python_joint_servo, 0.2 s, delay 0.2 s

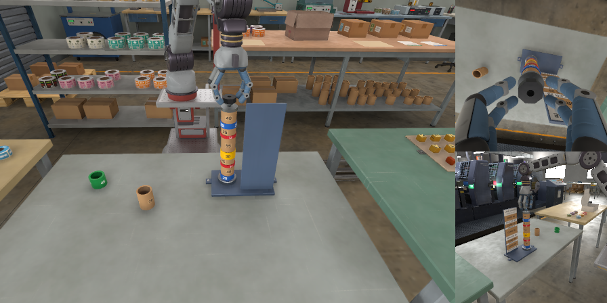R joints -20 32 71 -1 77 -81, 901 219 1068, 1 -1 -100, -20 98 -1, 48, tips 19 -32 146, 18 32 146, -18 32 147, -18 -31 146. Torso joints 349. Base. Camera 1618 167 1368, -82 6 -57, 5 100 2
arm.servo_j([-0.354, 0.565, 1.233, -0.010, 1.339, -1.412])
arm.gripper.move(0.048)
arm.move_thumb(0.019, -0.032, 0.146)
arm.move_index(0.018, 0.032, 0.146)
arm.move_middle(-0.018, 0.032, 0.147)
arm.move_ring(-0.018, -0.031, 0.146)
torso.move(0.349)
base.move(0.000, 0.000, 0.000)

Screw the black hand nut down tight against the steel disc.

arm.servo_j([-0.351, 0.568, 1.230, 0.000, 1.343, -2.305])
arm.gripper.move(0.041)
arm.move_thumb(0.019, -0.027, 0.146)
arm.move_index(0.018, 0.027, 0.146)
arm.move_middle(-0.018, 0.027, 0.147)
arm.move_ring(-0.018, -0.026, 0.146)
